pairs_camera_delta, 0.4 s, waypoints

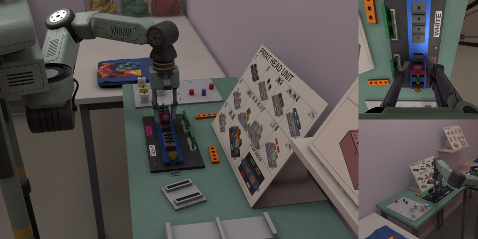R -43 -18 1239, 1 88 47, -99 8 -13, 37. Base. Camera 644, -1 -88 -47

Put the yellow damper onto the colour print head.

position x=-3 y=-37 z=-14 rotation rx=+0.5 ry=+0.1 rz=+0.2 grip=+3 | base forward=+0 left=+0 turn_left=+0.0
